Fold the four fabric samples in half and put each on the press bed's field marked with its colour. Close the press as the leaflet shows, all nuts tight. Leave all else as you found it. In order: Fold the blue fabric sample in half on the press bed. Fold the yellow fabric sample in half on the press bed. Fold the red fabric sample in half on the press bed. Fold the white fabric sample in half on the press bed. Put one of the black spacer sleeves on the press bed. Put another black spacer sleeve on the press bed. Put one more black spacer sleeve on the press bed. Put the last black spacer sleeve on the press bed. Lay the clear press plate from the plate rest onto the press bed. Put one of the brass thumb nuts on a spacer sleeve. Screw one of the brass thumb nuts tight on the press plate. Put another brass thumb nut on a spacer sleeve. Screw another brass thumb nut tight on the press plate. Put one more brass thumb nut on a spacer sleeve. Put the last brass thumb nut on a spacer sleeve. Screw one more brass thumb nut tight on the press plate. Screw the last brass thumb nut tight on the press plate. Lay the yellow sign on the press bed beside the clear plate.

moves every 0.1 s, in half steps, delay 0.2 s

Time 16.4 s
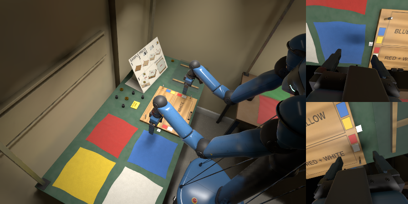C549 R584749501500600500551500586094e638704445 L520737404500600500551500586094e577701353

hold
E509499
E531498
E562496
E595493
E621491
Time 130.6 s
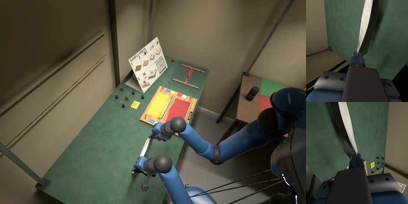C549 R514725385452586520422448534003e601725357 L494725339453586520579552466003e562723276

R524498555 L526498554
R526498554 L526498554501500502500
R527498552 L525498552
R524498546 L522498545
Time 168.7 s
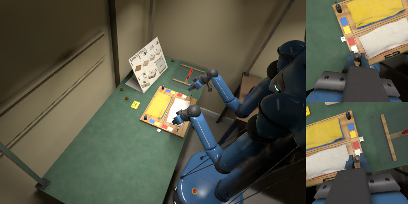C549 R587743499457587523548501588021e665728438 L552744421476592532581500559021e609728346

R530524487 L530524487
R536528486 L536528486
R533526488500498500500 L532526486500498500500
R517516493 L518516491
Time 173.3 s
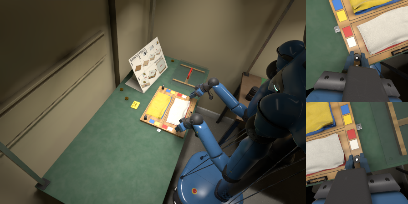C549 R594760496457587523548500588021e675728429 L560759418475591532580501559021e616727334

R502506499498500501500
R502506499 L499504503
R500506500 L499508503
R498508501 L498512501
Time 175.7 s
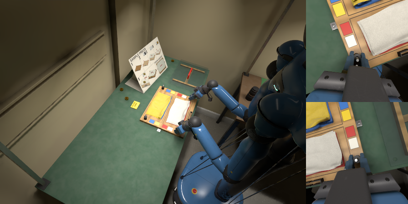C549 R594766496457587523548501588021e676728428 L560766418476592532581500559021e617727333

hold
hold
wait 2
R500498500
hold
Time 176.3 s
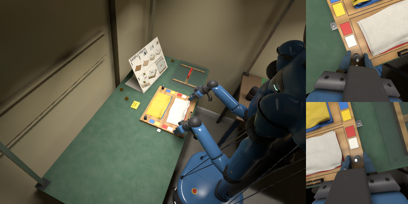C549 R594766496457587523548501588038e676728428 L560766418476592532581500559038e617727333

hold
R500496500 L500496500
R500482500 L498480501
R500464500500498500500 L498462501
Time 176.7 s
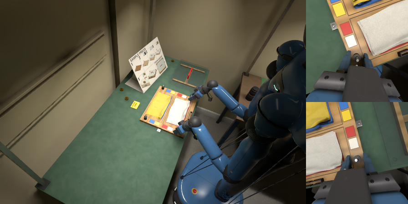C549 R594765496457587522548501588038e675728428 L560765418476592532581500559038e617727333

R499444503501494497500 L498446501498502501500
R499432510502490496500 L494434499497506502500
R502430528504484495500 L488432496494510502500
R503438541506478494500 L481440493494514502500
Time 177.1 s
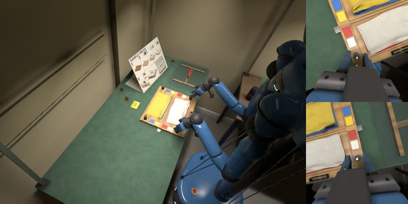C549 R594754497457588522544499590038e672728431 L559755418476592532582502557038e615728336

R504460543507474493500 L478464493492516503500
R504480538508470490500 L480486494491518504500
R503488541508468490500 L481496493492520506500
R504488546508470490500 L480498492492518506500
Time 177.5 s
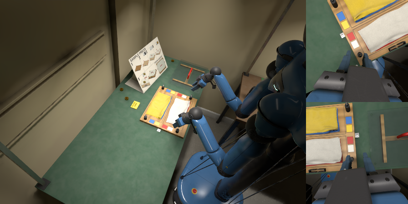C549 R595745506458589518525493596038e664728440 L555746416478593529588507546038e611728343

R505490547508470490500 L477496491491518504500
R504492550509470492500 L475496490489518505500
R505494554509470492500 L472498490492518506500
R505494554508470490500 L472498490492520506500
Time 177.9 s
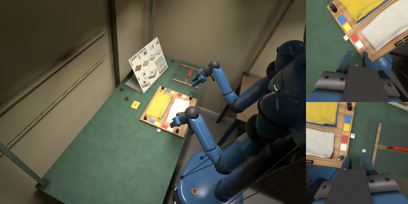C549 R596742516461591514501486599038e658726450 L550745414478594526594513532038e608728346

R506492556508470490500 L473498489491520504500
R506494556509470492500 L475498490491518504500
R506496556509470492500 L473498492492518506500
R506496556508470490500 L472498490492518506500
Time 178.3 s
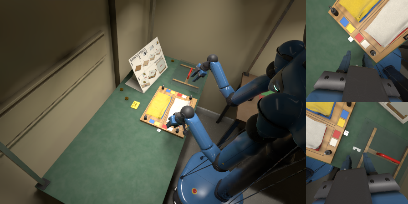C549 R597741529464593510476481595038e654722461 L544745412479595523597517517038e605728349

R506498553508470490500 L473498489492518506500
R508498552509470492500 L475498490490518507500
R507498551509470492500 L475498490489518505500
R504500550509470492500 L475498490491518504500
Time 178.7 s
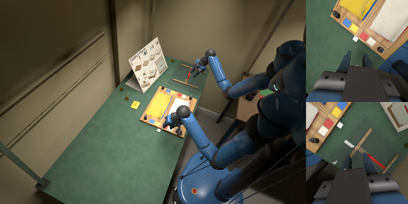C549 R598741541469595508453478586038e650717471 L538745410478596519597522501038e602727351

R505500552509470492500 L476500489492518506500
R507500551509470492500 L477500491492518506500
R505500552509470492500 L476498492491518504500
R504500550509470492500 L475498490491520504500
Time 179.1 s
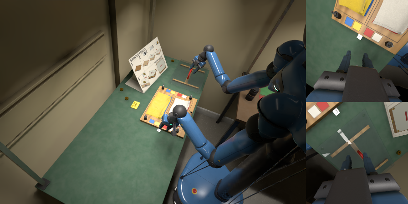C549 R600741553473596507433476570038e647712481 L532745408477596516596525486038e599727353

R505500552508470490500 L475498490492520506500
R507500551508472490500 L475498490492518506500
R505498544507476493500 L478498493493514504500
R504500536508478494500 L484500494493512504500
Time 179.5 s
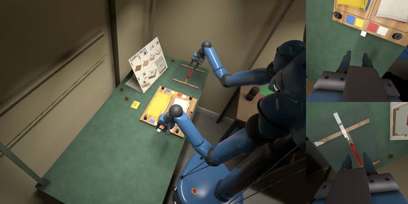C549 R601742565479598507416479550038e645704489 L526744406476596513591527469038e596726355

R503500527507484496500 L487500494495510503500
R502500518503490498500 L491498497497508502500
R501498509502494499500 L496498498
hold
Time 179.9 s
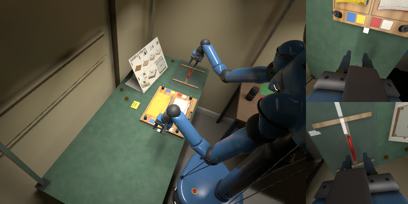C549 R601742570481598508410479540038e643700494 L523744405475596511588528462038e594726356

hold
R502502499
R502510499
R502520499
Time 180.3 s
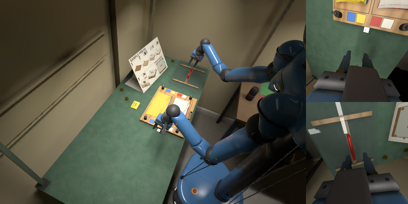C549 R602742571481598508410479539038e643700494 L523744405475596511588528462038e594726356

R502534499
R503544498500502500500
R503550498
R502550499
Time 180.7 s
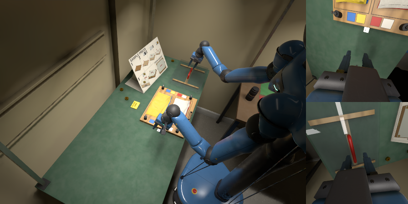C549 R602749570481598508410480539038e644701493 L523744405475596511588528462038e594726356

R502548499
R500546500
R500536500
R500520500
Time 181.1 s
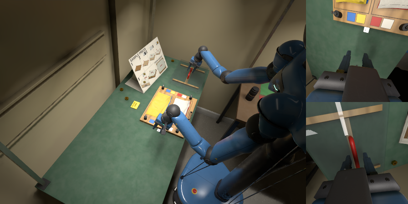C549 R602760570481598508410480539038e644702492 L523744405475596511588528462038e594726356

R500508500
hold
hold
R500498500500500500462
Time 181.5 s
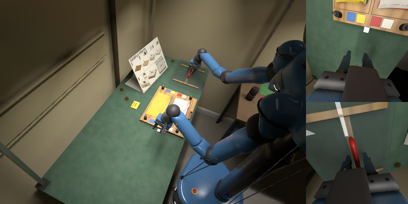C549 R602763570481598508410479539038e644702492 L523744405475596511588528462038e594726356

hold
hold
hold
hold
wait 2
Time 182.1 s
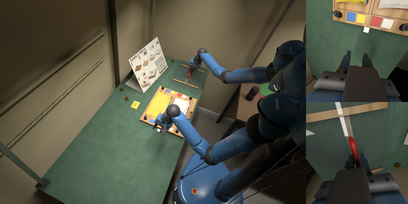C549 R602763570481598508410480539014e644702492 L523744405475596511588528462038e594726356

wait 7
R500492500
R500482500
R500468500
R500456500
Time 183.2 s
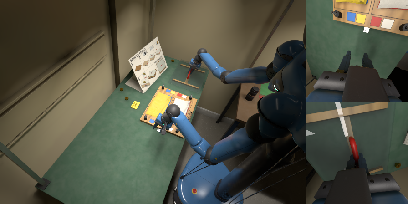C549 R602762570481598508410480539014e644702492 L523744405475596511588528462038e594726356

R501446497
R501446497
R502450499
R502454499
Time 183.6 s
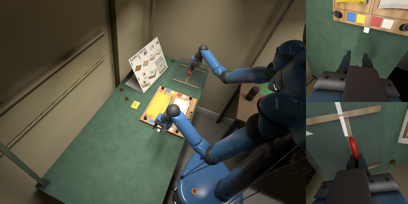C549 R602753570481598508410480539014e644702492 L523744405475596511588528462038e594726356

R500456500
R500462500
R501470497
R501478497
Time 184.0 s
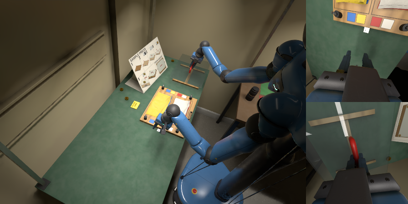C549 R602745571481598508410480539014e644701493 L523744405475596511588528462038e594726356

R501486497
hold
R502494499
hold
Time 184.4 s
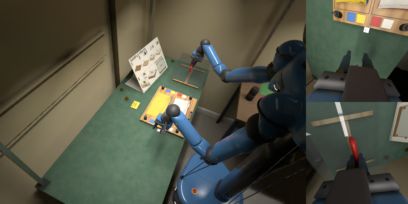C549 R602743570481598508410480539014e644701493 L523744405475596511588528462038e594726356

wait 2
R501492497
R502492496
R502492496
R501492497
hold
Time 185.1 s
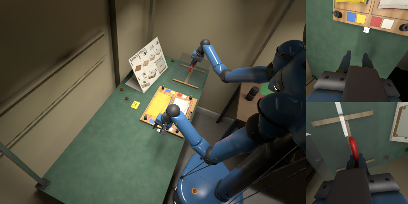C549 R602743570481598508410480539014e644701493 L523744405475596511588528462038e594726356

hold
R496494486
R490494473
R482494462
R477492455
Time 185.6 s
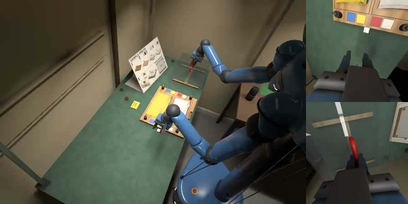C549 R600743567481598508410480540014e644703491 L523744405475596511588528462038e594726356

R475494447
R471494442
R471494442
R471494442
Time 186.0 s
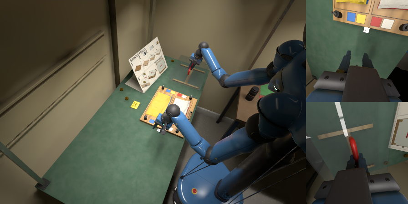C549 R594743555481598508410480540014e642708484 L523744405475596511588528462038e594726356

R471494442
R471494442
R473494444
R473494444
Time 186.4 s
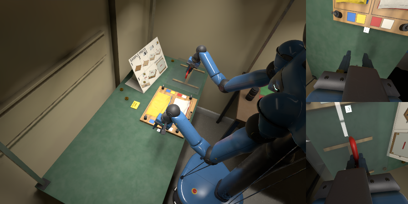C549 R589743544481598508411480540014e641712476 L523744405475596511588528462038e594726356

R471494442
R471496442
R471494442
R473494444
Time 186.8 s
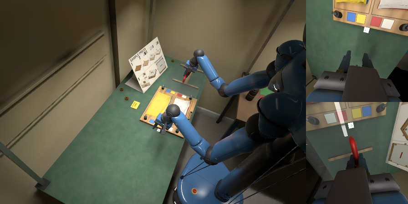C549 R582743532481598508411480540014e640715469 L523744405475596511588528462038e594726356

R473494444
R471494442
R471494442
R471494442
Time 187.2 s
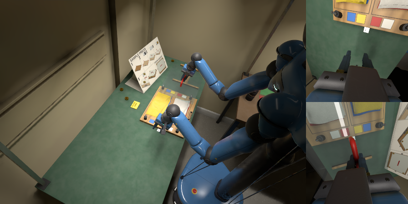C549 R575743519481598508411480540014e639717463 L523744405475596511588528462038e594726356

R471494442
R473494444
R473494444
R473494444
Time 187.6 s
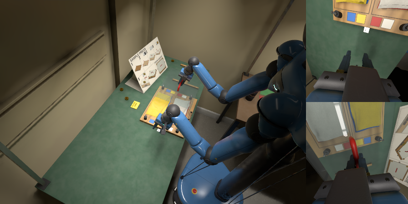C549 R568743505481598508410480540014e637719458 L523744405475596511588528462038e594726356

R471494442
R473494441
R474494443
R473494444
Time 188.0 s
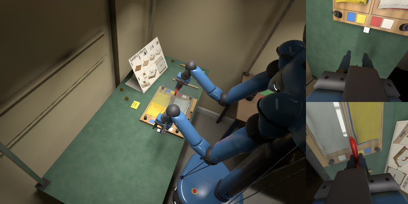C549 R562743494481598508410480540014e636719453 L523744405475596511588528462038e594726356

R473494444
R471496442
R473502444
R473508448
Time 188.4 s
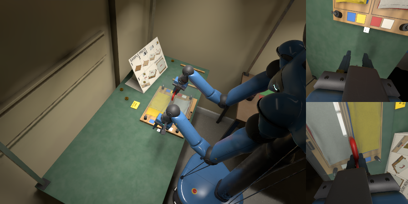C549 R556743482481598508411480540014e633719449 L523744405475596511588528462038e594726356

R477512455
R482512462
R487508470
R493504478
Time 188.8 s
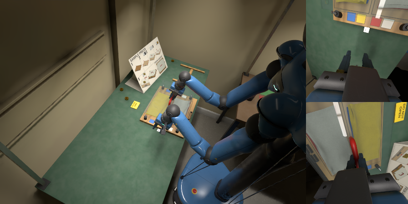C549 R550747471481598508410480539014e632719445 L523744405475596511588528462038e594726356

R498498489
hold
R502494499
hold
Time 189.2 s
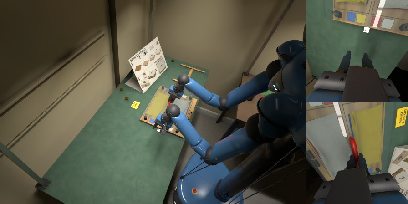C549 R549748469481598508410480539014e632719444 L523744405475596511588528462038e594726356

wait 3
R502496499
R500500500
R502502499
R502502499
R502504499
R502504499
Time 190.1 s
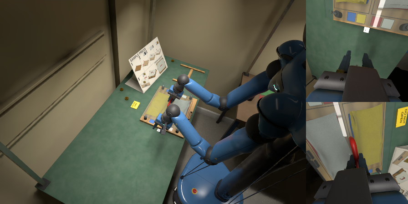C549 R549749469481598508410480539014e632719444 L523744405475596511588528462038e594726356

R500504500
R500504500
R502502499501500502500
R502502499
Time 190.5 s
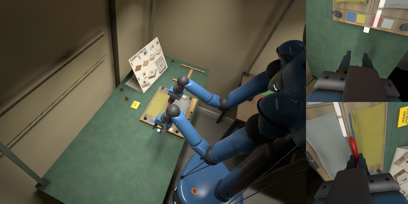C549 R549752469482598508410480539014e633720444 L523744405475596511588528462038e594726356

R502504499
R502504499
R502504499
R502504499
